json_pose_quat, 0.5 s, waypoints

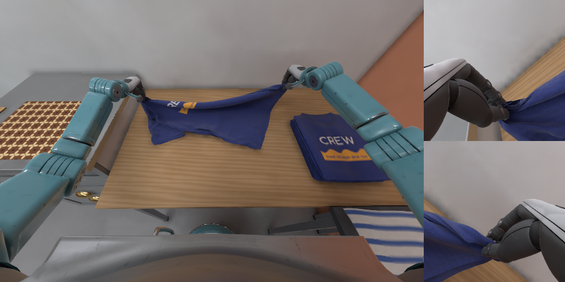R 734 -340 964, 37 0 -93, 93 0 37, 1, tips 15 37 125, 21 52 126, 3 52 126. L 709 332 925, 35 1 -94, -94 0 -35, 0, tips 15 -30 125, 21 -44 123, 5 -45 125. Base. Head 0 55. Camera 140 0 1354, 57 0 -82, 0 -100 0
{"right": {"position": [0.734, -0.340, 0.964], "rotation": [0.135, 0.695, 0.694, 0.134], "gripper": 0.001, "thumb": [0.015, 0.037, 0.125], "index": [0.021, 0.052, 0.126], "middle": [0.003, 0.052, 0.126]}, "left": {"position": [0.709, 0.332, 0.925], "rotation": [0.127, -0.697, 0.695, -0.123], "gripper": 0.000, "thumb": [0.015, -0.030, 0.125], "index": [0.021, -0.044, 0.123], "middle": [0.005, -0.045, 0.125]}, "base": [0.000, 0.000, 0.000], "head": [0.001, 0.959]}

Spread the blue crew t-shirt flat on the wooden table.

{"right": {"position": [0.742, -0.338, 0.903], "rotation": [0.122, 0.696, 0.696, 0.123], "gripper": 0.000, "thumb": [0.021, 0.078, 0.103], "index": [0.018, 0.027, 0.113], "middle": [0.005, 0.038, 0.118]}, "left": {"position": [0.729, 0.332, 0.879], "rotation": [0.119, -0.698, 0.697, -0.116], "thumb": [0.020, -0.072, 0.105], "index": [0.017, -0.023, 0.111], "middle": [0.005, -0.035, 0.117]}}
